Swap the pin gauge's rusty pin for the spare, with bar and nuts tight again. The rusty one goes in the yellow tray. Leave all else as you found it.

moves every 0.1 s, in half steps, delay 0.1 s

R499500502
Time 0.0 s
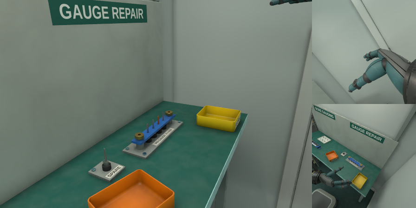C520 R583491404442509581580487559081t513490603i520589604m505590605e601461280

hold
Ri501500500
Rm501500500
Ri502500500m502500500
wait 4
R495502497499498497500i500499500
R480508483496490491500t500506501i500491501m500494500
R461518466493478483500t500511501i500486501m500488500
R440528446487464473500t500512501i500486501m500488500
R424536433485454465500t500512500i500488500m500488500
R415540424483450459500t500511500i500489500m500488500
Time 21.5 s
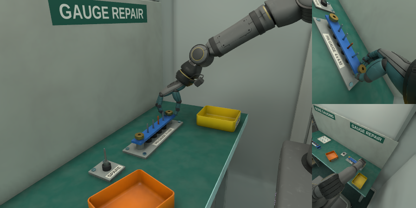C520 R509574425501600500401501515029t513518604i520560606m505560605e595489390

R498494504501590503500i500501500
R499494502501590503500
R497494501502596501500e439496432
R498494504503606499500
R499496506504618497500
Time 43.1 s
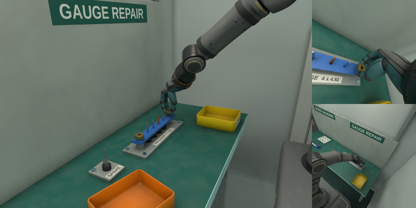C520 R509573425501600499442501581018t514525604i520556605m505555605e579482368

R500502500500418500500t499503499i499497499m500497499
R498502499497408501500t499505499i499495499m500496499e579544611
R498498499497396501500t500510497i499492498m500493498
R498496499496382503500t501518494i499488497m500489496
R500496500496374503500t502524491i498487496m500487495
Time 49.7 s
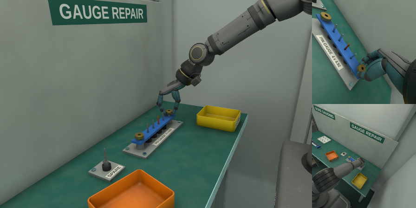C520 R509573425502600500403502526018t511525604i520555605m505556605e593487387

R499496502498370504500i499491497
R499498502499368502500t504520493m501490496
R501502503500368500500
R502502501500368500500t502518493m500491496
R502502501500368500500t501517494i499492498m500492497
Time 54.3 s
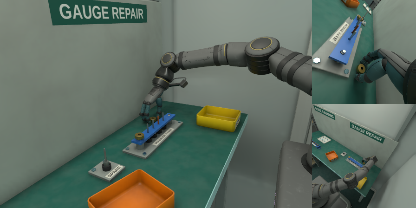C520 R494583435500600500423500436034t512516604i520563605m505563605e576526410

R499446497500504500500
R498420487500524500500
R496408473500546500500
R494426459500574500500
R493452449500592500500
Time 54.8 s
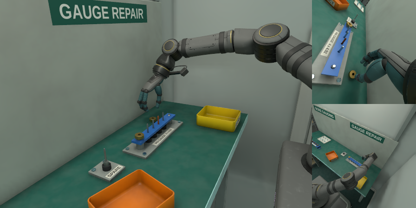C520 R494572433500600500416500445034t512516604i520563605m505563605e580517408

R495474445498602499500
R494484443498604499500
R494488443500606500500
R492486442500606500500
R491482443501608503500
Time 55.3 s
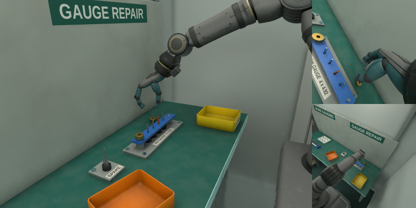C520 R492565421502600500401502516035t512516604i520563605m505563605e585491390

R490480445501608503500
R488482444501608503500
R489488447504608502500e457502439
R489494447504608500500
R489498447504608500500
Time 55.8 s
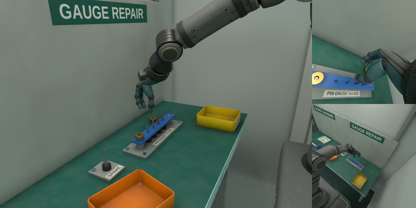C520 R490562407500600499451501587035t512516604i520563605m505563605e574482364

R488502444503608499500
R489506443501608498500
R492510442501606498500
R492510442500606500500
R493512444500606500500
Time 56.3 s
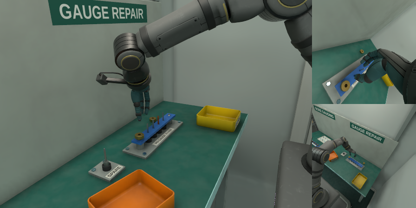C520 R488563396500600500522500598035t512516604i520563605m505563605e559491360

R494518447500600500500
R496536460501574498500
R499552477501546498500
R500552491
R501540498
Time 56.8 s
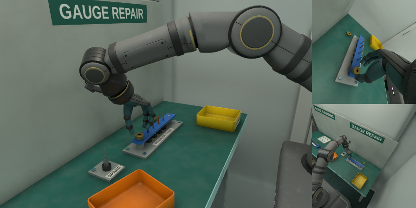C520 R486569386500600500577500564035t512516604i520563605m505563605e544507358

hold
hold
hold
R501500503
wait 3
Rt500503500i500498500m500497500
Rt500505500i500492500m500492500
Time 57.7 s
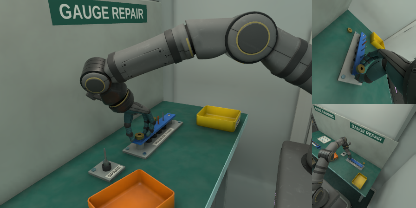C520 R486574386500600500578500562034t512516604i520563605m505563605e543509358

R499498502500498500500i500490500m500490500
Rt500504500i500496500m500495500
R499500502500496500500t500504500i500498500m500496500
R500500500t500504500i500501500m500501500
Rt500499500i499500500m500499500
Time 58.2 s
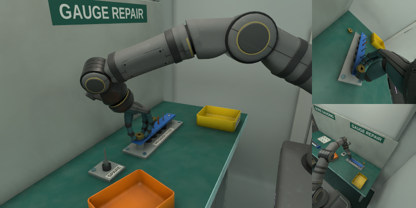C520 R486574386500600501578499563022t512521604i520556605m505555606e543509358

R500500500500496500500t502516495i499491497m500491496
R502500501500486500500t504532486i497482494m499482492
R503498499500474500500t506542476i497477491m499478488
R503498499498464499500t505538479i497480492m499480490
R504498500498460499500t504532484i497483493m500483492
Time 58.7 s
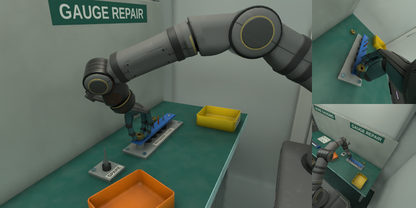C520 R486574385500600501571499571016t513525604i521554605m504553605e544507358

R504498500500456500500t503534483i495482493m502483492
R504498500499454502500t502535482e530460502
R502498501499454502500t500533484i498482493m500485492
R496498503500454500500t496528488i499485495m497488494
R496498503500454500500t496524490i498487496m497489495
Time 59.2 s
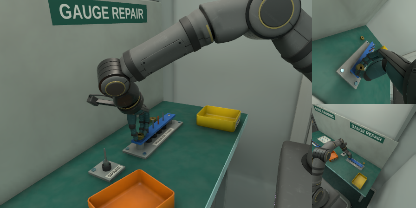C520 R487574385500600500544500590017t517524604i521555605m508553605e550499357

R496498503500448500500t496519493i497490497m498490496
R498498504500424500500t498516495i498491498m499491497
R498498504500396500500t499514496i499492498m499492497
R499498502500374500500t501518494m499490496
R500498500498366499500
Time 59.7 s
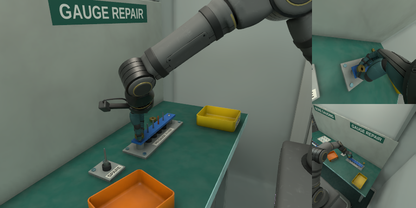C520 R486574386500600500488500599018t511523604i521553605m505554605e559491357

R502500501498368499500t503523492i498491497m500489495
R502500501498374499500t504529487i497487495m500486493
R502500501499384502500t504530487i497486495m500485493
R500502500499396502500
R500502500499404502500t504531486i497484494m500483492e536522616
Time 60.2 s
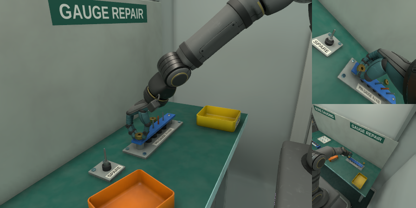C520 R486574385501600500416501554017t512525604i520554605m505554605e573483363

R500504500498400499500t504529487m500484492
R498500499496390500500t503527489i498486495m499485494
R499496502496380500500t504525489i498487495m498486494
R498494504495372502500t505525490i498488496
R498496504495366502500i498489496
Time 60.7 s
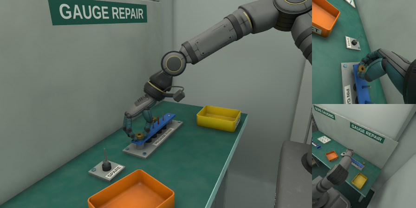C520 R486574385502600502403502477017t510524604i520553605m505554605e582495394

R499498502496364500500
R499498502496364500500m500488495
R500498500496364498500t501525490m500489495
R502498501496392498500
R503498499496436498500t499524491
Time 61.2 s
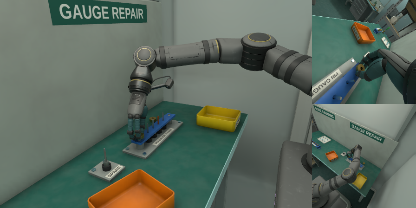C520 R486574386499600502478501403017t515524604i520555605m505553605e569523405

R503498499
hold
Rt498517494i499491497m500493497
hold
Rm500492497
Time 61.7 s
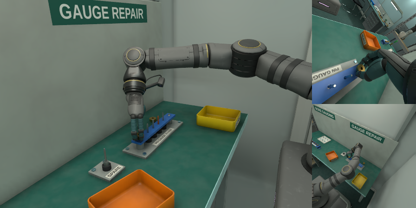C520 R486574386499600500496500400017t514524604i520554605m505553605e561526401

Rt499519493i498491497m500491496
Rt500523492i498489497m500489496
Rt501525491i498488496m500488495
Rt501526489i498487495m500487494
Rt502526490i497488496
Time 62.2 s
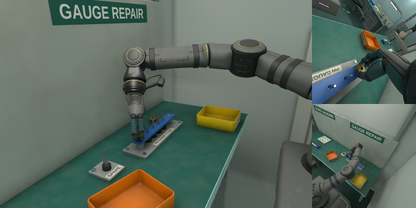C520 R486574386500600500496500400017t512524604i521554605m505554605e561526401

Rt501524491i497489496m500488495
Rt501523491m500489495
Rt501517495i499492498m500492497
Rt500505499i500498499m500498499
R500498500500512500500t500499500i500501500m500501500
R500498500500550500500t500499500i500501500m500501500e548486529
R500498500500592500500t500499500i500502500m500502500
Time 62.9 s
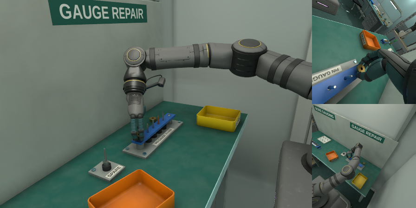C520 R486574386500600500492500400021t512522604i521555605m505555605e562526402

R500498500500620500500t500499500i500502500m500502500
R502498501500630500500t501496500i500505500m500505500
R503500499499632502500
R503500499499632502500t501498500i499503500
R503504499499630502500
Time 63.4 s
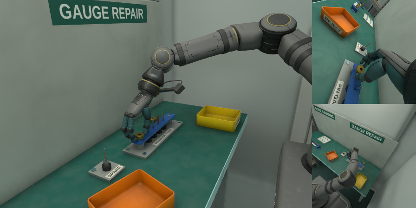C520 R486574386501600501417501445030t512518604i521560605m505560605e580511405

R503504499499628502500
R499498502499618502500e463392325
R500494504499608502500
R499494506499602502500e465466373
R498492504501610503500
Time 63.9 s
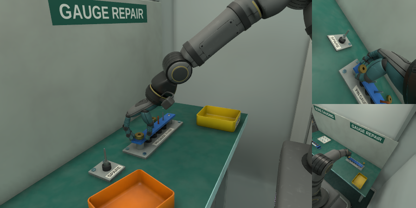C520 R486575385502600499405502531031t512518604i520561605m505561605e577484374

R496492503504620502500
R495494504504628502500
R496496503504630500500
R497498501503632499500
R499500497504632497500
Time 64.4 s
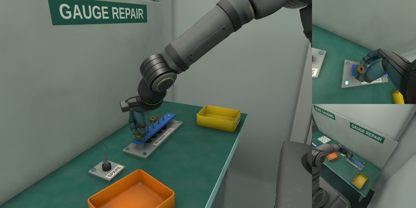C520 R486573386499600499467501594030t512518604i520561605m505561605e567485359

R501502498501632498500
R501502498501632498500
R503502499501632498500
R501502498501618498500
R501500498501576498500
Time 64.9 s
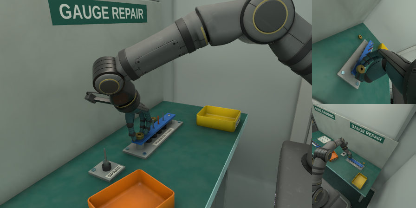C520 R486573386499600500554500584030t512518604i520561605m505561605e548501358

R502500501500536500500
R502498501
hold
hold
R502498501500498500500t500505500i500497500m500496500
Rt500506500i500496500m500495500
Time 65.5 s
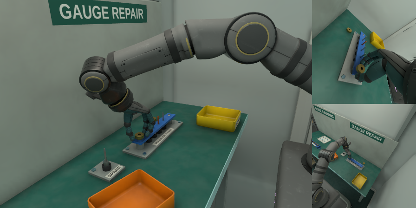C520 R486574385500600500579500561030t512518604i520561605m505561605e543510359

R501498503500496500500i500496500m500495500
R499500502498490499500t500501500i500500501m500499500
R499500502498454499500t502517495i499492498m500492497
R499500502500412500500t504533485i498484494m499484492e548428494
R502498501500382500500t505538480i498481492m499480490
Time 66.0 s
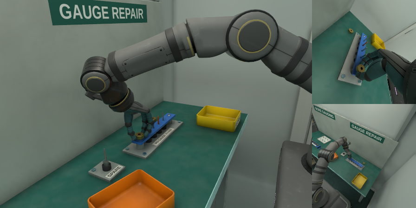C520 R486574385500600500573500568021t513523604i520557606m505556605e544508358

R502498501500370500500t503530486i498485495m500484493
R502496501500368500500t502526489i498488496m501487495
R501496503500368500500
R501498503499370502500t502523491i498490497m500489496
R501498503499370502500t501517494i499493498m500492497
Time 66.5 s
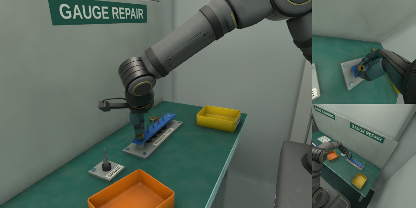C520 R486574385500600500488500599017t513525604i520555605m505555605e560489357

R499498502499376502500t501512496i499496499m501494498
R500500500498380499500t500508498i500497500m501496499
R500500500498390499500t500506499i500498500m501497499
R499502502500398500500m500495498e537512598
R499502502499402502500t501511497i499494498m500492497
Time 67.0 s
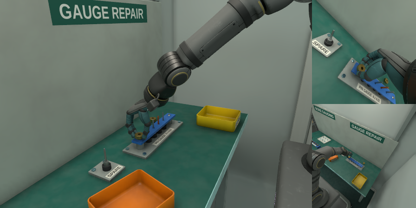C520 R486574385501600500413502549020t512524604i520556605m505557606e574482364

R498502499497394501500
R498498499497382501500t502515495i499493498m500491497
R497494501496372503500t503520493i499492498m500489496
R498494504496368503500t504525490i498490497m500487495
R499496502495368502500t504526490
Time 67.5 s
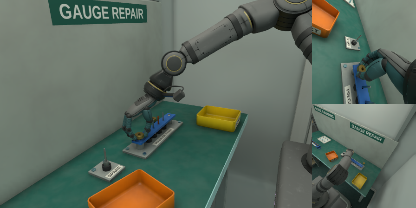C520 R486574385502600502405502469019t512524604i520554605m505555605e582499397

R500498500496368500500t502524491i498492497m500490496
R498498499496368498500t501521493i499492498m499491497
R499498497498372499500t500518494i499494498m500493497
R502498496498406499500t499514496i499495499m500494498
Rt498510497i499496499m500496498
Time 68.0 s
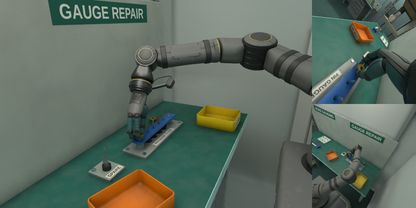C520 R486573386499600501474501403018t515524604i520556605m505555605e568524405

R502498496499482497500t497508498i500497499m500497499
Rt497506498i500498499m500498499
Rt498507498m500497499
Rt498510497i499497499m500496498
Rt499511497
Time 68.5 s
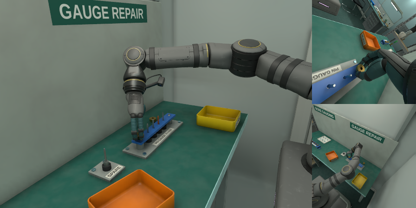C520 R486573386499600500496500400020t513523605i520556605m505555605e561526401

Rt500504499i500499500m500498500
R501500498499506497500t500499500i500501500m500501500
R501500498499542497500t500498500m500502500
R500500500501586498500t500498500i500502500m500503500e578468541
R502498501500616500500t500498500i500503500m500503500
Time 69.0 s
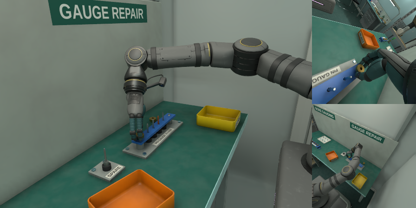C520 R486573386500600500489500401023t514521605i520556605m505556605e563525402

R503498499499628502500t500498500i500504500m500503500
R503500499497632501500t500498500i500501500
R503502499497632501500i500501500m500502500
R503504499498632499500
R503506499500630500500t499500500
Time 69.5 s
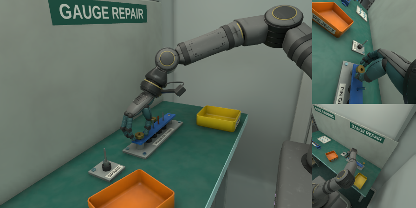C520 R486573385501600501414501450029t513518605i520559605m505560605e582507403

R501500503502622501500
R500492504501612503500i500501500e462422331
R499490506501606503500e465460364
R498490508501612503500
R496492503503620504500
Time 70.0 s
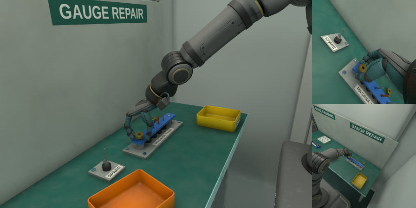C520 R487574385502600499410502543030t513518605i520561605m505561605e576483370

R495494502504626502500
R496496503504630500500
R497498501503632499500
R498500499503632499500
R501502498504632497500
